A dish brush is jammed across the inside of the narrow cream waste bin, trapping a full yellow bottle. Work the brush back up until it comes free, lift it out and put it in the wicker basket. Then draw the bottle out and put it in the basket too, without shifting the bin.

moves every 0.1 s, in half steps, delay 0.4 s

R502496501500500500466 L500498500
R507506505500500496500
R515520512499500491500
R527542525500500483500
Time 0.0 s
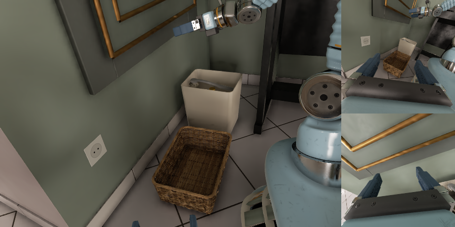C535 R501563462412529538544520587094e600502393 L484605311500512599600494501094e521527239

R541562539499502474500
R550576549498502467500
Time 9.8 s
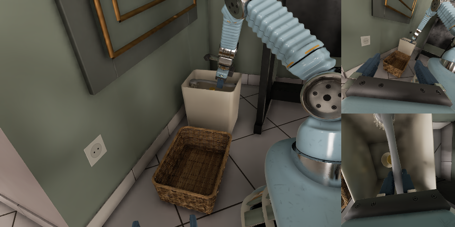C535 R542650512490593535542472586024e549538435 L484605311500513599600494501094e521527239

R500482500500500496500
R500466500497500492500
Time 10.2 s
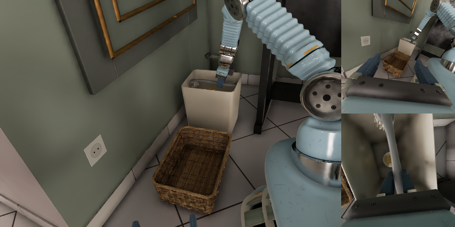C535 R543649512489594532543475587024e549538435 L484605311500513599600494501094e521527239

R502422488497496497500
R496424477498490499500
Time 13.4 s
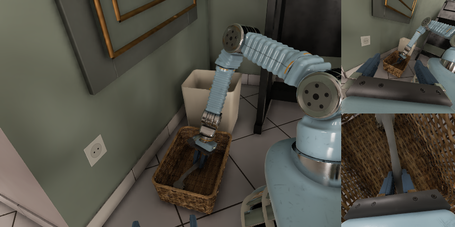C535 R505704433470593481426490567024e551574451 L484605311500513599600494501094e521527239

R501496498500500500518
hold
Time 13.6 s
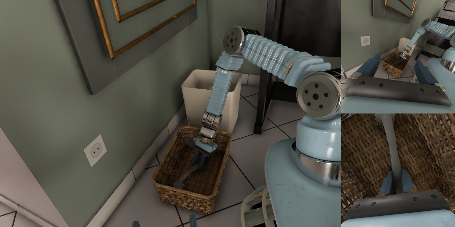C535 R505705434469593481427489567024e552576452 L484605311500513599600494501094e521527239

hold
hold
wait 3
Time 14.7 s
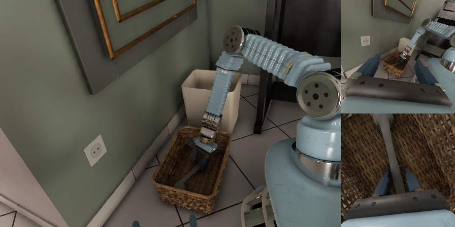C535 R505705433470593481427490567042e552576452 L484605311500513599600494501094e521527239

R511400528499520502500
R519408541497530501500
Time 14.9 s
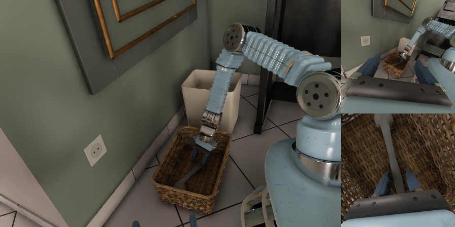C535 R505702433469593481427490567042e552574452 L484605311500513599600494501094e521527239

R522424549497534501500e542434486
R523436552497536503500e544448491
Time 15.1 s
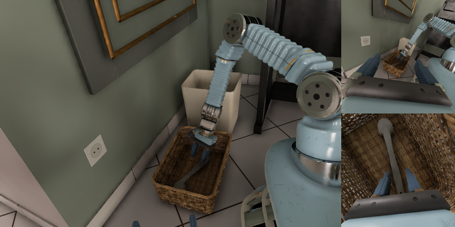C535 R505693434469593482428489568042e552565450 L484605311500513599600494501094e521527239

R524440554497538503500e539452487
R522440553497540503500e531450480
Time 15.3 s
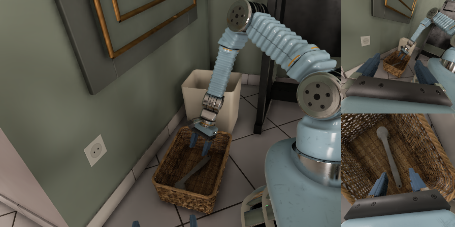C535 R506682438467593484434489574060e554555448 L484605311500512599600494501094e521527239

R524442554497538501500e524452475
R523440552499538502500e517452472
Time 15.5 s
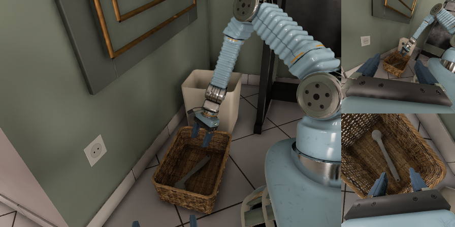C535 R509675443465593488444490582060e558548446 L484605311500512599600494501094e521527239

R524440554499538502500e512452468
R524440554497538503500
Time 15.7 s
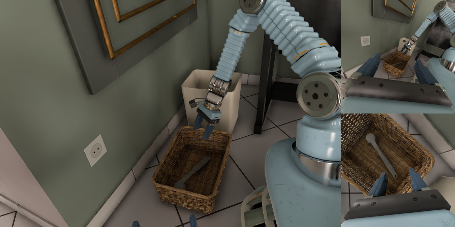C535 R511669449462592492457490590060e563542445 L484605311500513599600494501094e521527239

R524440554497538503500
R524438554499538502500
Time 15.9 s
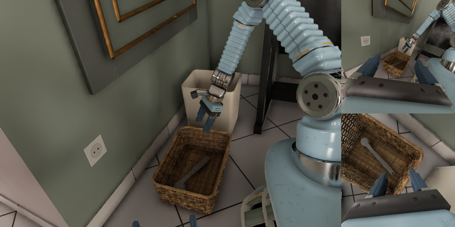C535 R514663454461592496470491595060e566537442 L484605311500513599600494501094e521527239

R524440554499538502500
R525444552497538501500
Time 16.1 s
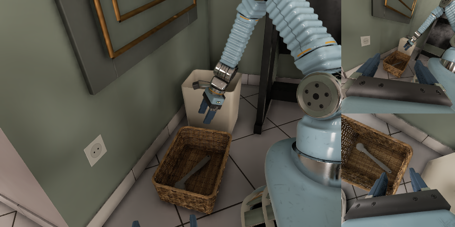C535 R517655462460591503488492599060e568530437 L484605311500513599600494501094e521527239

R525450552497538501500
R527454553499540504500
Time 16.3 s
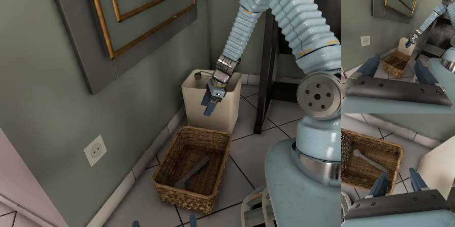C535 R519651466459591506498492600060e568527435 L484605311500513599600494501094e521527239

R526460555499540504500
R526468555499538502500
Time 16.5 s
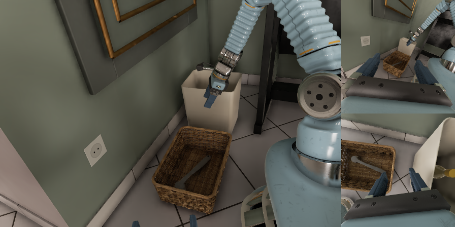C535 R522643473460591512516493599060e569522430 L484605311500513599600494501094e521527239

R527476553497538501500
R527482553497538501500
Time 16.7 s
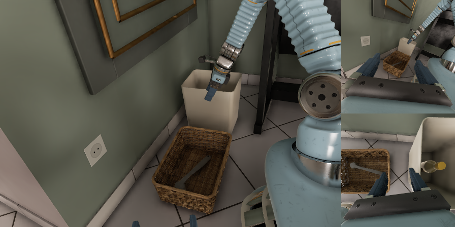C535 R524640477461591516526494596060e569521428 L484605311500513599600494501094e521527239

R527488553499538502500
R528496551499538502500
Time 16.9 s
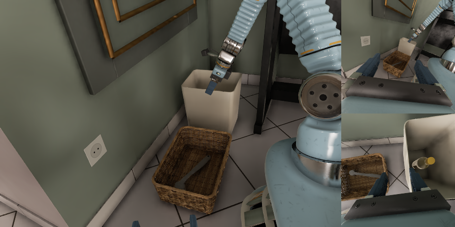C535 R528635485464591522543495590060e569519426 L484605311500513599600494501094e521527239

R528502551499540504500
R526504549499536504500
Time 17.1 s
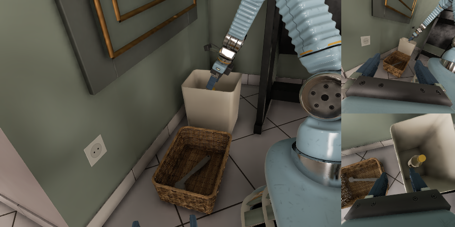C535 R530634489466591525553497585060e568519426 L484605311500513599600494501094e521527239

R522506543499532502500
R518504532500524500500
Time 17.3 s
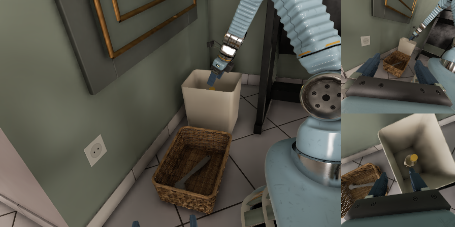C535 R533633495469591529564497577060e567520426 L484605311500513599600494501094e521527239

R511502521500516500500
R506500511500508500500
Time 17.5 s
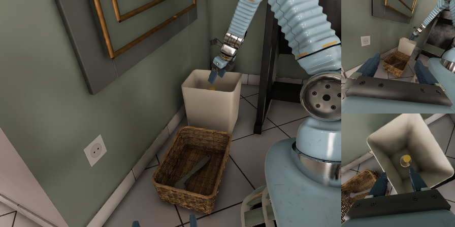C535 R536634500472590532574499567060e564521427 L484605311500513599600494501094e521527239

R502496505500504500500
R502496501
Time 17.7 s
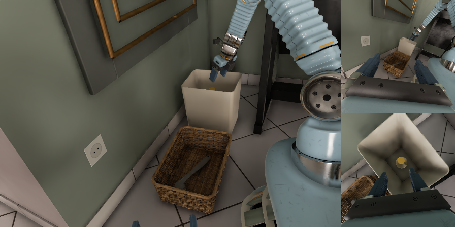C535 R538635504475591535581500558060e562524429 L484605311500513599600494501094e521527239

hold
hold
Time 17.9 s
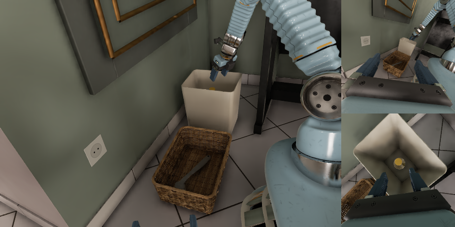C535 R539636507477591536584500554060e560525430 L484605311500513599600494501094e521527239

hold
R497510503
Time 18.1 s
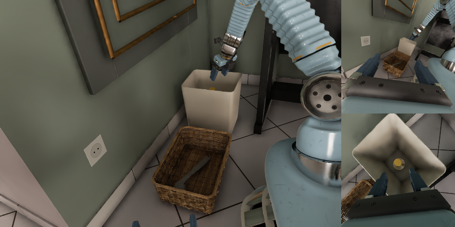C535 R539635507477591536585500553060e559525430 L484605311500513599600494501094e521527239

R492526510
R488548519
R484562526
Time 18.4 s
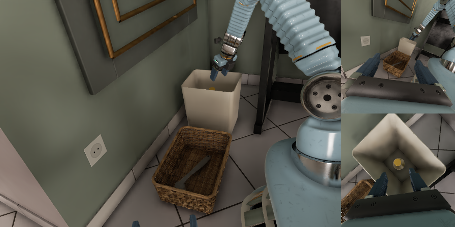C535 R539635507477591536584500553060e560525430 L484605311500513599600494501094e521527239

R483570528
R483566528
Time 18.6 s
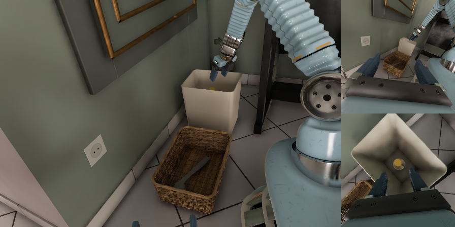C535 R538637507477591536584500554060e559526430 L484605311500513599600494501094e521527239

R484558526
R485550522
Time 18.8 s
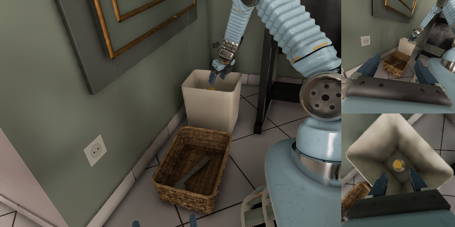C535 R536646510478591535584500554060e557533436 L484605311500513599600494501094e521527239

R490536515
R492524510
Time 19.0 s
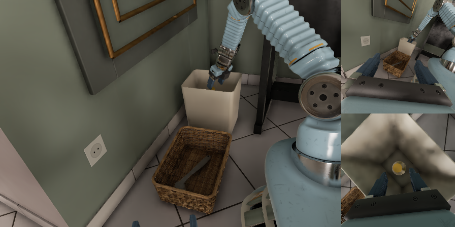C535 R535651513478591535584500554060e556537438 L484605311500513599600494501094e521527239

R496508505
hold
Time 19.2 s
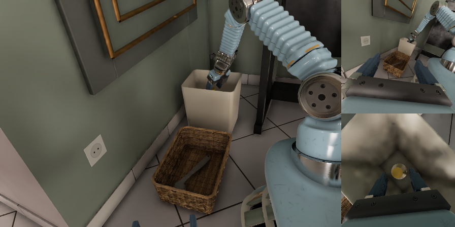C535 R533658515478591535584500554060e554543441 L484605311500513599600494501094e521527239

hold
R500496500500500500460
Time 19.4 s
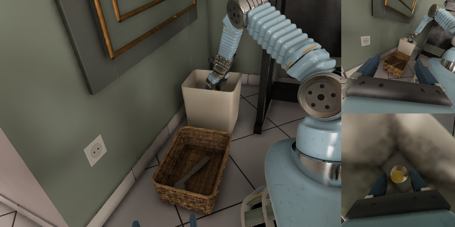C535 R532662517478591535584500554060e553547444 L484605311500513599600494501094e521527239

R500496500500500500460
R500496500500500500460
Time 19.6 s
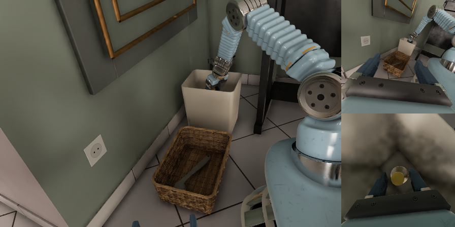C535 R532663517477591535584500554060e553549444 L484605311500513599600494501094e521527239

R501496498502500501461
hold
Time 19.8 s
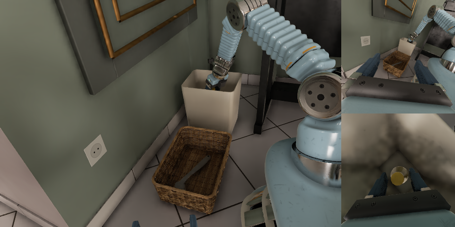C535 R532663517477591536584500554060e553549444 L484605311500513599600494501094e521527239

hold
hold
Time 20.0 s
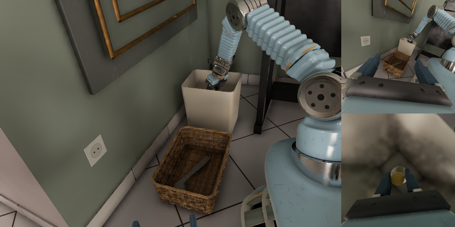C535 R532663517478591535584500554032e552549444 L484605311500513599600494501094e521527239

hold
R500480500
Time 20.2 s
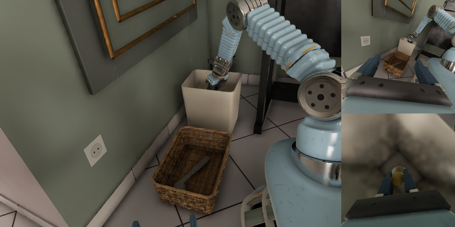C535 R532663517477591536584500554029e553549444 L484605311500513599600494501094e521527239

R500460500
R499426502
R500400500
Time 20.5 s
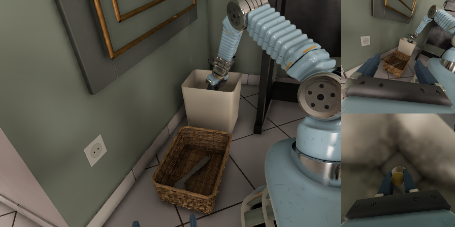C535 R532663517477591536584500554029e553549444 L484605311500513599600494501094e521527239

R500384500
R499382497e506438457
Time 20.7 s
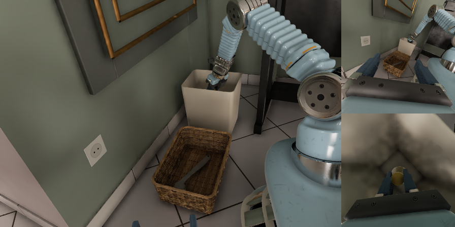C535 R532661517477591536584500554029e553548444 L484605311500513599600494501094e521527239

R498382493e510442457
R497378492e513442454
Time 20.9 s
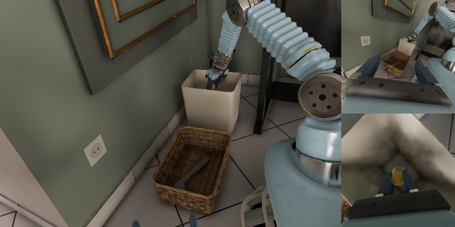C535 R532654517478591535584500554029e552544441 L484605311500513599600494501094e521527239

R495380490
R496380488
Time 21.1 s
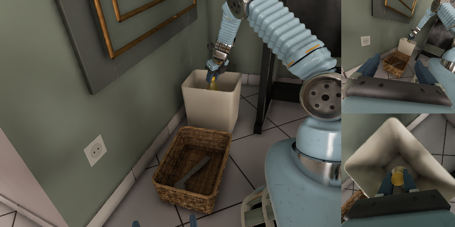C535 R532639517478591535584500554029e552535434 L484605311500513599600494501094e521527239

R496380483e511456453
R494386483e499466452
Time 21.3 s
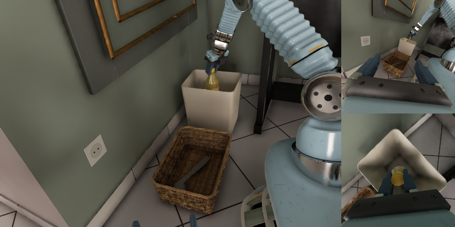C535 R532630516478591535584500554029e552531432 L484605311500513599600494501094e521527239

R493398485e489476457
R495412485e486482465
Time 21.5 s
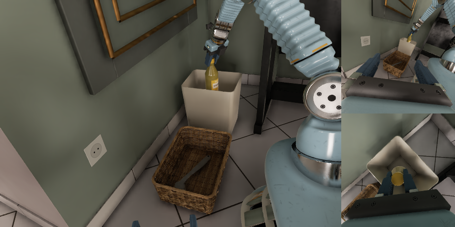C535 R531615514478591536584500554029e555523424 L484605311500513599600494501094e521527239

R495434490e490488475
R497454492e499492487
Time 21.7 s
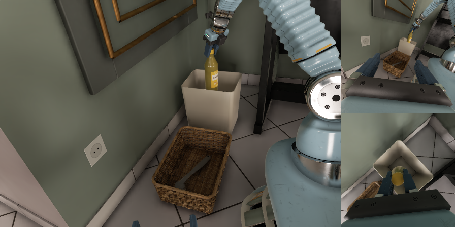C535 R531604513478591535584500554029e555519419 L484605311500513599600494501094e521527239

Re502496494
R501488498
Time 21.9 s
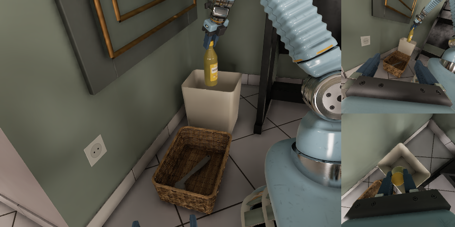C535 R530597511478591535584500554029e554518417 L484605311500513599600494501094e521527239

hold
hold
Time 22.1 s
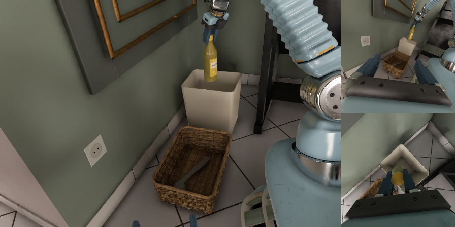C535 R530591510478591536584500554029e553516413 L484605311500513599600494501094e521527239

R493490485e490496488
R483486466e484490470
